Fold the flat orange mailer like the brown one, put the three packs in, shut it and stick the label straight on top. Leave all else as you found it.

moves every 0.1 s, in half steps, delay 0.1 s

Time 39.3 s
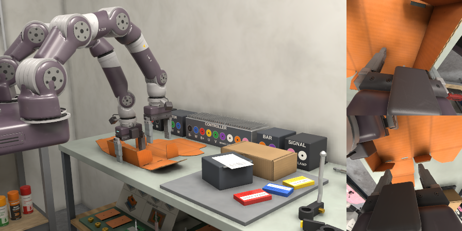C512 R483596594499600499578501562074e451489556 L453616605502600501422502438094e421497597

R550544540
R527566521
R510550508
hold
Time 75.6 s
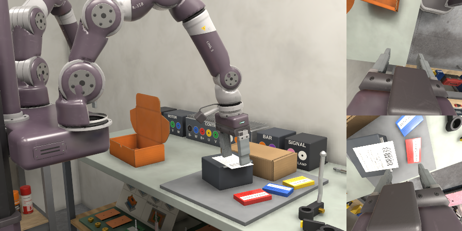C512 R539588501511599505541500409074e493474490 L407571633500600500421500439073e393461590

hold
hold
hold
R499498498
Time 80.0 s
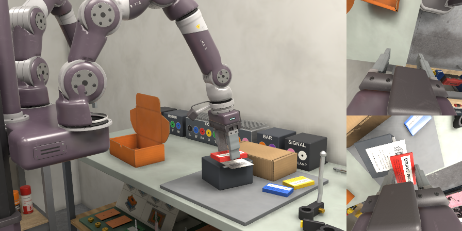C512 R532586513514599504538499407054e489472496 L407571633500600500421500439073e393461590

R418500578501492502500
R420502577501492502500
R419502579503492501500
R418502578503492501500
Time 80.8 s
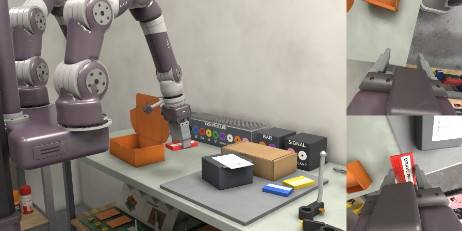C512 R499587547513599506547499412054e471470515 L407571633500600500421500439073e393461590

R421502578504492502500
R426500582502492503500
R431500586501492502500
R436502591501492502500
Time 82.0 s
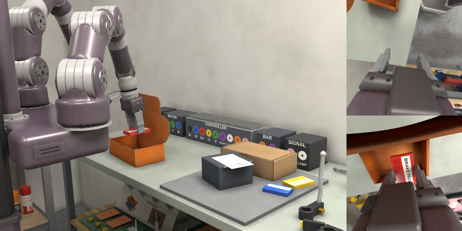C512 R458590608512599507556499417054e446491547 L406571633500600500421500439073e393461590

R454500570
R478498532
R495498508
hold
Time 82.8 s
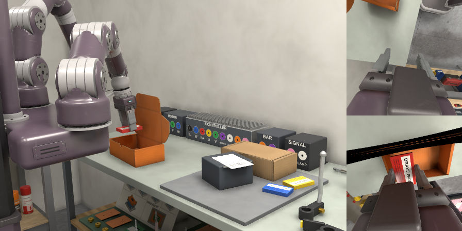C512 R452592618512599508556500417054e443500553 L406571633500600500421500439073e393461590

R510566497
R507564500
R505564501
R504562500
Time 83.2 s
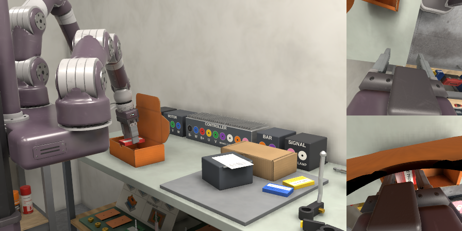C512 R454607618512599507556500417054e444511555 L407571633500600500421500439073e393461590

R502550499
R501532497
R501514497
hold
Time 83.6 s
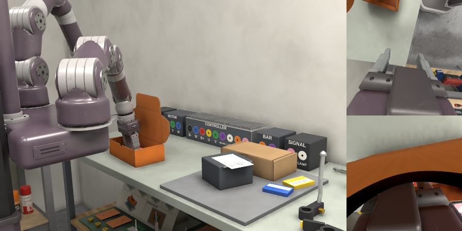C512 R454615618512599508556500417055e445518556 L407571633500600500421500439073e393461590

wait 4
R500498496
hold
hold
R501498497500500500513
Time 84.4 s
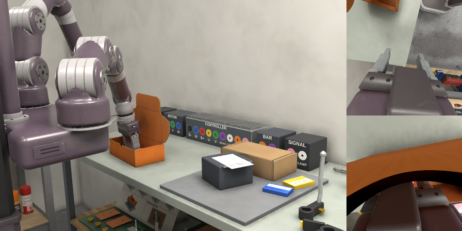C512 R454615618512599508556500417054e445518556 L406571633500600500421500439073e393461590

hold
hold
hold
R498490497
R497454495
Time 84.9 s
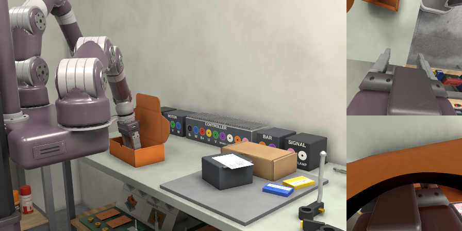C512 R454615618512599508556500417067e445518556 L407571633500600500421500439073e393461590

R495414491
R494394487
R498396478
R517418455
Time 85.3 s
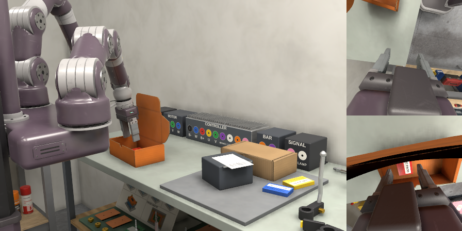C512 R453598616512599508556500417067e444505554 L406571633500600500421500439073e393461590

R537446431
R551472415
R556490407
R558498406
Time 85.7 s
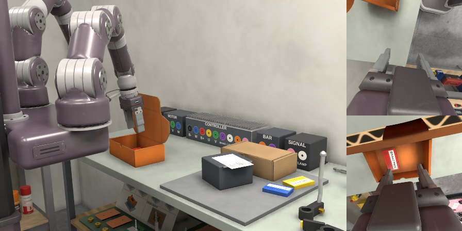C512 R461588602512599509556501417067e448488545 L407571633500600500421500439073e393461590

R558498406
R558498406
R559500404
R560500405
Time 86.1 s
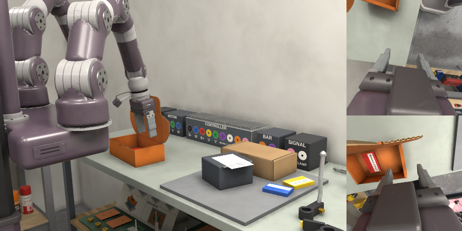C512 R474588580512599509556501417067e456477532 L406571633500600500421500439073e393461590

R561498407497502499500
R566498413497504499500
R573498420499506498500
R584500430
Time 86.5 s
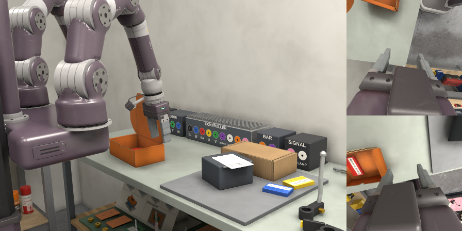C512 R486588564512599508554500416067e461473525 L406571633500600500421500439073e393461590

R593500441497504499500
R598498450
R599498452499504498500
R599498452499506498500
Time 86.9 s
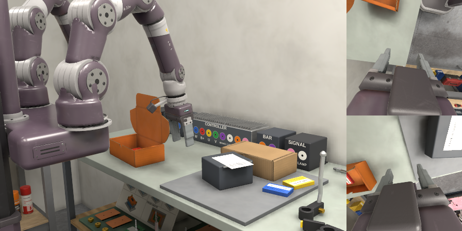C512 R505588552511599507553500415067e472473519 L407571633500600500421500439073e393461590

R598498450
R599496452501504497500
R599498452501504497500
R599498452499504498500
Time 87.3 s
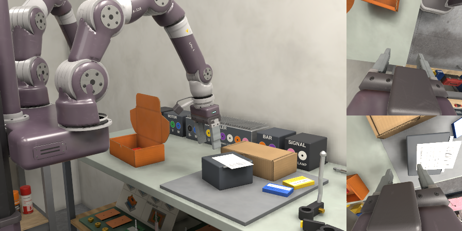C512 R528588541512599507550501413067e486476511 L407571633500600500421500439073e393461590

R597498451499504498500
R598498453499504498500
R599498452499506498500
R599498452
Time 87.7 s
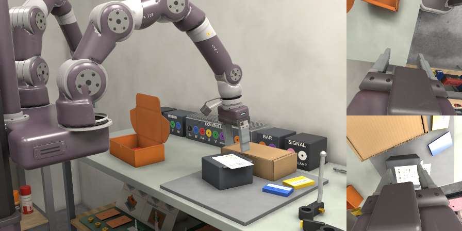C512 R549588531512599507547501412067e497482506 L407571633500600500421500439073e393461590

R598498453499504498500
R598498453499504498500
R598498453501504497500
R598498453501504497500
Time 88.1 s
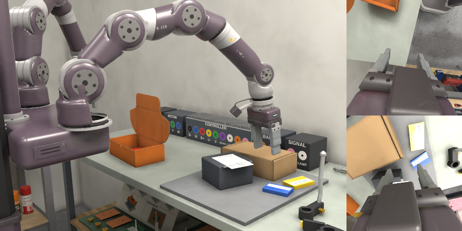C512 R569588521512599506545501411067e508492500 L407571633500600500421500439073e393461590

R591498454499504498500
R557500470499504498500
R521500488
hold
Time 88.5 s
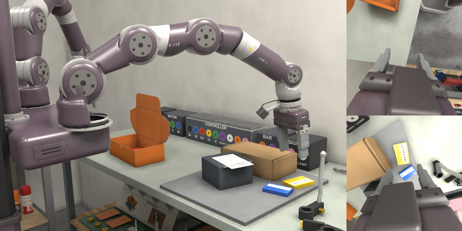C512 R582588515512599506543500410067e514501497 L407571633500600500421500439073e393461590

hold
hold
hold
R500498500
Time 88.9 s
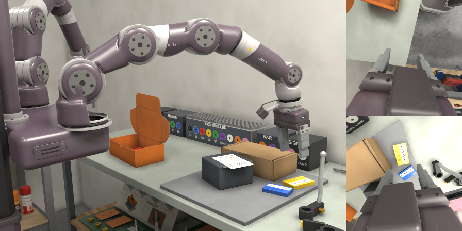C512 R582588515512599506543500410067e514501497 L407571633500600500421500439073e393461590

R498498501
R498498501
hold
hold
hold
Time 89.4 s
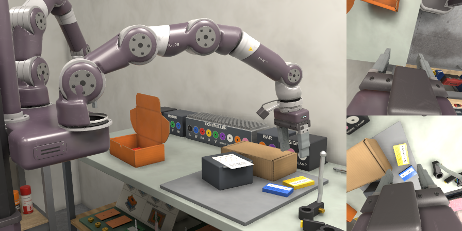C512 R582588515513599506543500410067e514502497 L407571633500600500421500439073e393461590

R511522510505498492497
R521548520508498486500
R521562520506500487500
R520564514505500490500
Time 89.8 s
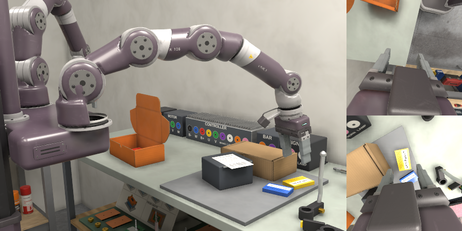C512 R585595518518598509543500410064e515505497 L407571633500600500421500439073e393461590

R517566508
R513564506
R509552504501500497500
R507534503
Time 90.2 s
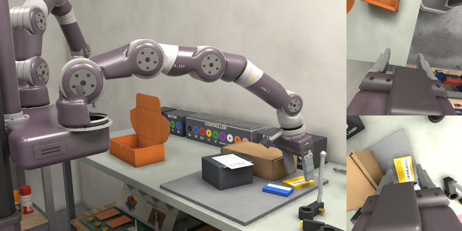C512 R589609520521597511543500410064e517519498 L407571633500600500421500439073e393461590

R503516501
hold
hold
hold
hold
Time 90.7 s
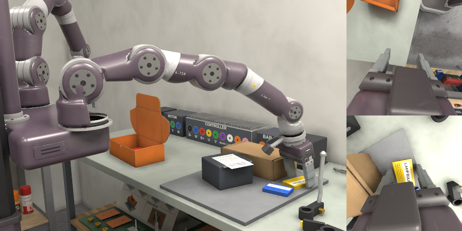C512 R590612520522597511543500410064e517524499 L407571633500600500421500439073e393461590

hold
R497496499
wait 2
R497498499
hold
R497498499500500500495
hold
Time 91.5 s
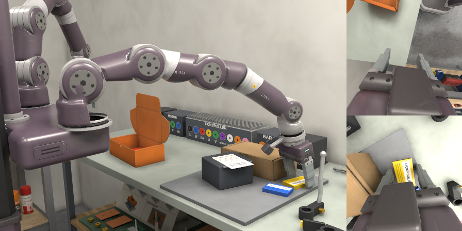C512 R589612520522597511543500410064e517524499 L407571633500600500421500439073e393461590

hold
R499496498500500500495
hold
R497498499500500500495
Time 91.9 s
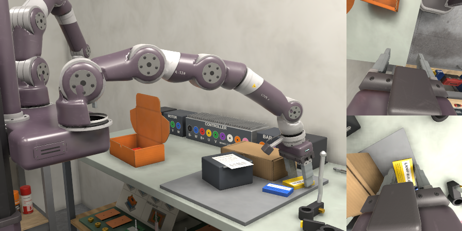C512 R590612520522597511543500410055e517524499 L407571633500600500421500439073e393461590

hold
R497498499500500500495
hold
hold
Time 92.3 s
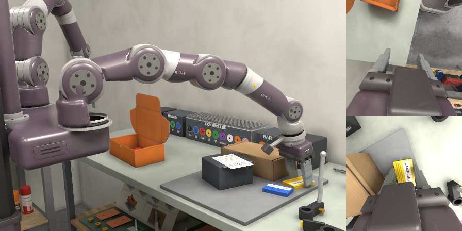C512 R590612520522597511543500410049e517524499 L407571633500600500421500439073e393461590

R497498499500500500505
R497490499
R497476499
R499440498
R496406498
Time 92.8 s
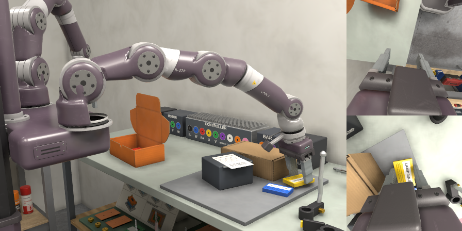C512 R590606520522597511543500410049e517519499 L407571633500600500421500439073e393461590

R485390502
R470398509500500500500
R441432522
R412470532
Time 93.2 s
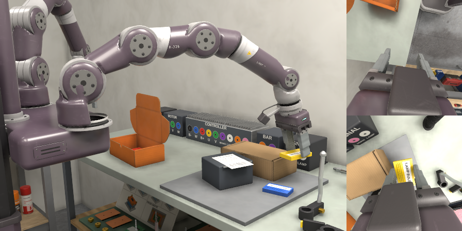C512 R586588522523597511543500410049e514503499 L407571633500600500421500439073e393461590

R396492537
R393498539501498502500
R393500539501496502500
R393502539499494503500
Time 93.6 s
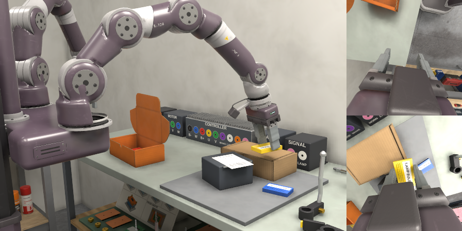C512 R562586531523597511544500410049e500485504 L407571633500600500421500439073e393461590

R393502539499494503500
R393502539501494502500
R392502538501494502500
R392502538501494502500
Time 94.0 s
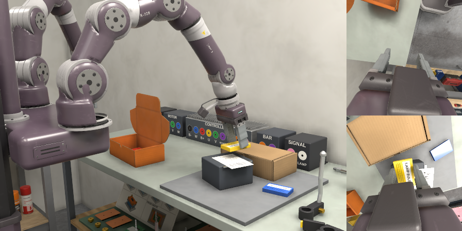C512 R542587539522597511547500412049e492479508 L407571633500600500421500439073e393461590

R393502539501494502500
R393502539
R393502539501494502500
R393502539501494502500
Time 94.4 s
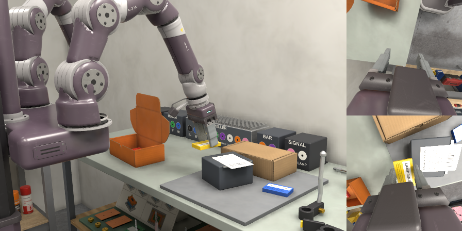C512 R518587549522597512551500414049e477474514 L407571633500600500421500439073e393461590

R393502539501494502500
R393502539501494502500
R394502541501494502500
R396502544499494503500
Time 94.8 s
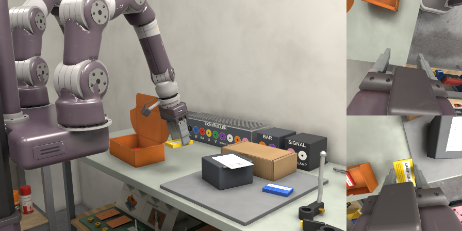C512 R496588558521597513554499416049e464473517 L406571633500600500421500439073e393461590

R409502562
R424504579501498502500
R437504592
R444504597
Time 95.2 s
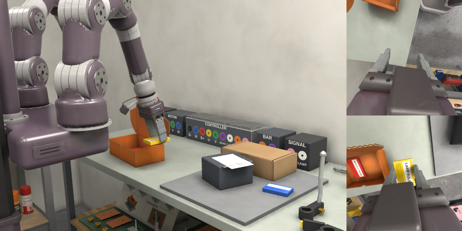C512 R479588574521597513556499417049e455477526 L406571633500600500421500439073e393461590

R447504598
R447504598
R447502598
R450502591
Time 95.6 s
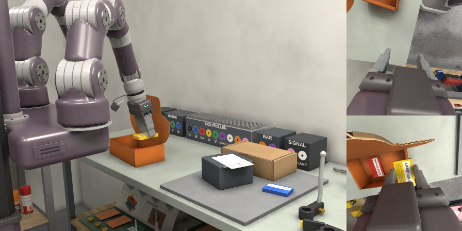C512 R469589595521597512556499417049e450486538 L407571633500600500421500439073e393461590

R469502556
R488500519
R498496501
hold
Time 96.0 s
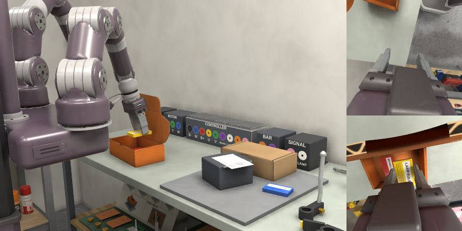C512 R465590603520597513556500417049e448489542 L407571633500600500421500439073e393461590

hold
hold
R500500500
hold
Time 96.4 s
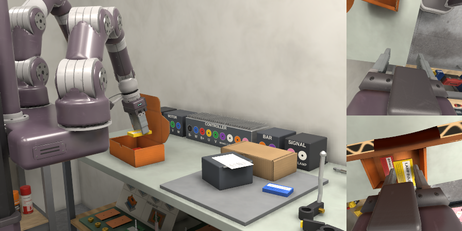C512 R465590603520597513556500417049e448489542 L406571633500600500421500439073e393461590

hold
hold
R502526496
R503552498
R505566501
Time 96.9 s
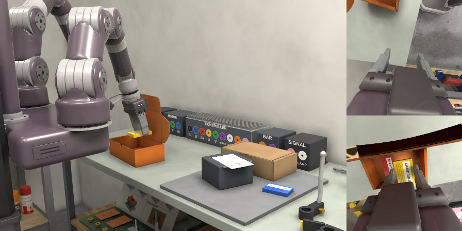C512 R465592603520597513556500417049e448491543 L406571633500600500421500439073e393461590

R504564502
R503564501
R503560501
R502548499
